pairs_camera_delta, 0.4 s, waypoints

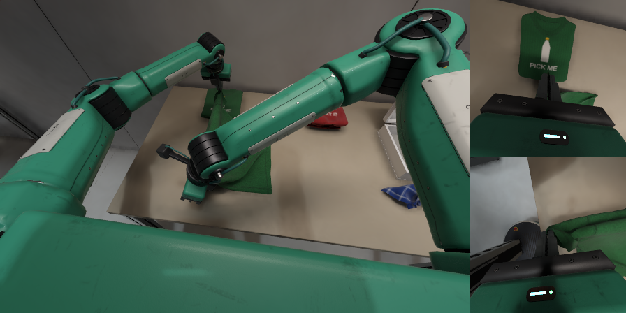R -126 98 522, -38 48 79, 13 -82 56, 2. L -66 -305 801, 5 23 97, 99 10 -8, 3. Base. Head 8 55. Camera 1473, 0 -57 -82

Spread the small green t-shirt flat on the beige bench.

R: position x=+0 y=+0 z=-1 rotation rx=-0.1 ry=+0.0 rz=+0.1 grip=-1 | L: position x=+0 y=+0 z=+0 rotation rx=+0.4 ry=+0.0 rz=+0.0 grip=-3 | base forward=+0 left=+0 turn_left=+0.0
